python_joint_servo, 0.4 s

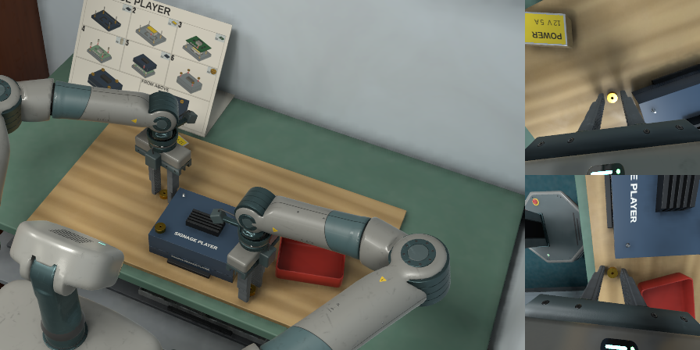R joints 108 37 -106 126 -82 78 6, 477 -147 829, 0 0 -100, 98 -18 0, 38. L joints 104 30 -106 94 -79 80 50, 639 152 828, 0 0 -100, -19 -98 0, 38. Torso joints 541. Base. Camera -455 -482 2214, 65 23 -72, 40 -91 7
right.servo_j([1.882, 0.646, -1.856, 2.199, -1.428, 1.355, 0.108])
right.gripper.move(0.038)
left.servo_j([1.814, 0.528, -1.856, 1.644, -1.374, 1.400, 0.875])
left.gripper.move(0.038)
torso.move(0.541)
base.move(0.000, 0.000, 0.000)

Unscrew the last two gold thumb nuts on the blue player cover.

right.servo_j([1.974, 0.628, -1.814, 2.132, -1.297, 1.406, 0.283])
left.servo_j([1.868, 0.529, -1.827, 1.639, -1.323, 1.455, 0.808])
